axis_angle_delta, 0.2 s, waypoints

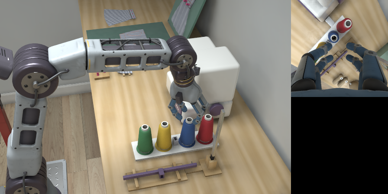R 860 20 182, 20 1 -98, 73 -67 14, 35, tips 18 -26 147, 18 25 146, -18 26 146, -18 -26 146. Camera 560 -707 944, 16 73 -66, 98 -21 -1

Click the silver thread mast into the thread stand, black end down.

position: 1.2 -0.7 0.2; rotation: -0.14 0.28 0.95 9.6; gripper: 3.6; thumb: 0.0 -0.1 0.0; index: 0.0 0.0 0.0; middle: 0.0 0.0 0.0; ring: 0.0 0.0 0.0
